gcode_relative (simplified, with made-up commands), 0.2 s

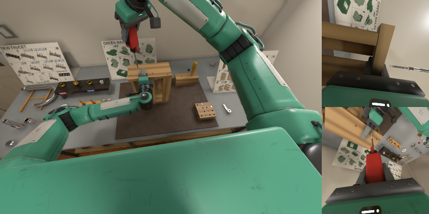R 603 44 493, 36 36 -86, -70 71 0, 42. L 638 15 277, 100 -1 0, 0 0 100, 18. Base. Head -9 58. Camera 125 -10 706, 52 -8 -85, -15 -99 0

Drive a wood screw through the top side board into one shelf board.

T1 G91 G1 X4.5 Y14.6 Z-3.1 A-0.1 B-0.4 C0.0 S31.8
T2 G91 G1 X0.0 Y-0.4 Z0.0 A0.0 B0.0 C0.0 S0.0
